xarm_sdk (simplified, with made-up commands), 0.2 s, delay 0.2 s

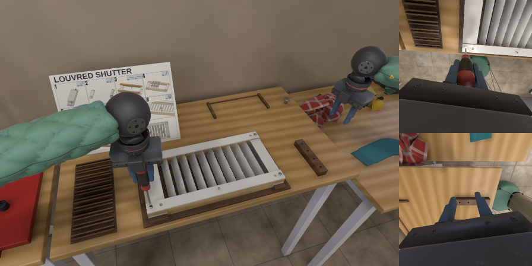R 642 -477 161, 0 0 -100, -97 -23 0, 44. L 547 217 205, 1 0 -100, -16 -99 0, 29. Base. Camera 139 193 736, 68 -21 -70, -29 -96 1
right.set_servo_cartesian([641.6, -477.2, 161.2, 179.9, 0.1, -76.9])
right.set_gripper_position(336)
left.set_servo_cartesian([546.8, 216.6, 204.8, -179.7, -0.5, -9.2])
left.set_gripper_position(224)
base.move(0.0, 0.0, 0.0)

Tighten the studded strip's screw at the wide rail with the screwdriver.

right.set_servo_cartesian([642.1, -476.9, 161.1, 179.8, 0.1, -76.9])
left.set_servo_cartesian([546.6, 216.8, 222.6, -179.7, 0.0, -7.3])
left.set_gripper_position(0)
